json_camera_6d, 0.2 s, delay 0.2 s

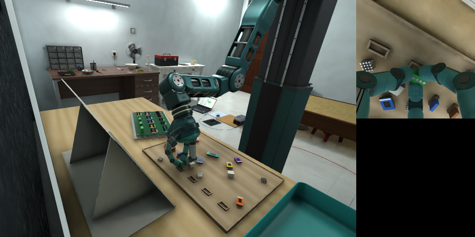R 11 139 591, -6 92 40, -62 -35 71, 9, tips 0 -12 151, 12 7 152, -11 6 152. Base. Camera 400, 7 -92 -39
{"arm": {"position": [0.011, 0.139, 0.591], "rotation": [-0.785, 0.200, -0.586, -0.616, -0.347, 0.707], "gripper": 0.009, "thumb": [0.000, -0.012, 0.151], "index": [0.012, 0.007, 0.152], "middle": [-0.011, 0.006, 0.152]}, "base": [0.000, 0.000, 0.000]}

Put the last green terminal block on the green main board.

{"arm": {"position": [-0.038, 0.088, 0.593], "rotation": [-0.588, 0.201, -0.784, -0.795, -0.322, 0.514], "gripper": 0.000, "thumb": [0.000, 0.001, 0.144], "index": [-0.007, -0.004, 0.139], "middle": [0.009, -0.005, 0.139]}, "base": [0.000, 0.000, 0.000]}
